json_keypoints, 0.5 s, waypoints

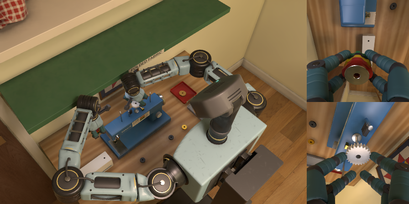R 510 -12 261, 18 -25 -95, 89 45 5, 38, tips 19 -26 131, 19 28 131, -19 11 128, -19 -11 127. L 479 246 296, 9 0 -100, -100 0 -9, 23, tips 20 19 130, 19 -20 130, -19 -16 129, -19 17 130. Base. Camera -141 444 1349, 44 -38 -81, -65 -76 0
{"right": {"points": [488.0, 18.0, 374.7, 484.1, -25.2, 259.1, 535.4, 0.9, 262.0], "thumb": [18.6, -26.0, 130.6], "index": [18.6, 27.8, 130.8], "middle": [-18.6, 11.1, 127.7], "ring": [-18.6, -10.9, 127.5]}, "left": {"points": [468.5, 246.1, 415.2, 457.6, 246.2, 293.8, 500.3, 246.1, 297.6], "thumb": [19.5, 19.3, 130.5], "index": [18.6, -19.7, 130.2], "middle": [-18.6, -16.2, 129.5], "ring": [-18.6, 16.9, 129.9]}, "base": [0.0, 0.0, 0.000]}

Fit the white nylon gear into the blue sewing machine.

{"right": {"points": [487.8, 17.5, 361.1, 490.4, -22.5, 245.9, 528.8, -2.9, 248.1], "thumb": [18.6, -16.2, 128.5], "index": [18.6, 12.5, 126.9], "middle": [-18.6, 11.0, 127.7], "ring": [-18.6, -11.1, 127.2]}, "left": {"points": [468.5, 246.1, 415.5, 465.2, 246.2, 294.7, 492.8, 246.1, 297.1], "thumb": [19.1, 10.0, 127.7], "index": [17.6, -5.1, 125.2], "middle": [-19.6, -7.6, 126.7], "ring": [-19.6, 8.4, 126.8]}, "base": [0.0, 0.1, 0.000]}
